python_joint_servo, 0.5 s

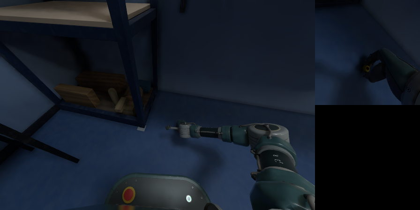R joints 61 40 -110 93 14 -53 100, 521 -137 16, 0 0 -100, 100 -9 1, 14, tips 15 32 124, 24 61 125, 6 61 125, -10 40 60, -21 39 54. Torso joints 38. Base. Camera 130 2 756, 65 4 -76, 5 -100 0
arm.servo_j([1.066, 0.703, -1.915, 1.628, 0.248, -0.922, 1.744])
arm.gripper.move(0.014)
arm.move_thumb(0.015, 0.032, 0.124)
arm.move_index(0.024, 0.061, 0.125)
arm.move_middle(0.006, 0.061, 0.125)
arm.move_ring(-0.010, 0.040, 0.060)
arm.move_little(-0.021, 0.039, 0.054)
torso.move(0.038)
base.move(0.000, 0.000, 0.000)

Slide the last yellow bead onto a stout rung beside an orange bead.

arm.servo_j([1.222, 0.800, -1.903, 1.857, 0.385, -1.047, 1.663])
arm.gripper.move(0.000)
arm.move_thumb(0.016, 0.045, 0.120)
arm.move_index(0.023, 0.054, 0.123)
arm.move_middle(0.005, 0.055, 0.123)
arm.move_ring(-0.010, 0.041, 0.057)
arm.move_little(-0.021, 0.040, 0.052)
base.move(0.000, 0.000, -0.001)
